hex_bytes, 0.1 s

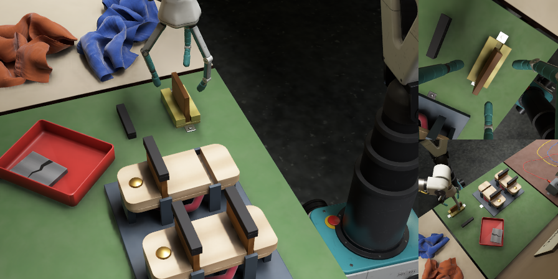R -53 825 1064, 0 100 0, 94 0 34, 90, tips 0 -52 199, 44 26 199, -44 26 199. Camera 922, 1 69 73, 100 -1 0

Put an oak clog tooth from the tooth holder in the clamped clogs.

8007FF8008008008007BA800800800800800800800800800
